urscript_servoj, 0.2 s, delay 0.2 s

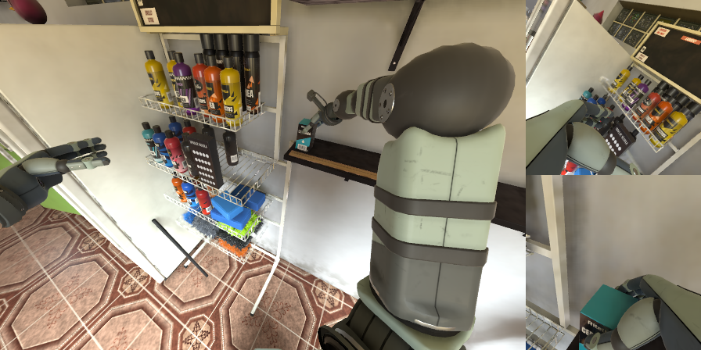R joints 157 9 -41 91 -23 -13 50, 575 -470 247, 53 31 -78, 53 -85 2, 55, tips 13 5 105, 17 73 105, 3 72 105, -10 72 102. L joints 144 61 66 124 22 10 37, 496 84 358, 24 -97 -6, -97 -24 8, 81, tips 13 10 103, 18 -89 104, 3 -89 105, -11 -90 102. Torso joints 812. Camera 129 -41 523, 67 -37 -64, -48 -88 0
servoj([2.7453, 0.1591, -0.7197, 1.5848, -0.4062, -0.2192, 0.8694]) # right
rq_move(82) # right
set_thumb([0.013, 0.005, 0.105]) # right
set_index([0.017, 0.073, 0.105]) # right
set_middle([0.003, 0.072, 0.105]) # right
set_ring([-0.010, 0.072, 0.102]) # right
servoj([2.5144, 1.0705, 1.1458, 2.1726, 0.3758, 0.1797, 0.6476]) # left
rq_move(0) # left
set_thumb([0.013, 0.010, 0.103]) # left
set_index([0.018, -0.089, 0.104]) # left
set_middle([0.003, -0.089, 0.105]) # left
set_ring([-0.011, -0.090, 0.102]) # left
set_torso([0.812])

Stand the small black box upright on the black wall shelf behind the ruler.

servoj([2.7503, 0.1603, -0.7239, 1.5886, -0.4084, -0.2197, 0.8651]) # right
rq_move(55) # right
set_thumb([0.013, 0.000, 0.105]) # right
set_index([0.017, 0.078, 0.105]) # right
set_middle([0.003, 0.078, 0.105]) # right
set_ring([-0.010, 0.079, 0.102]) # right
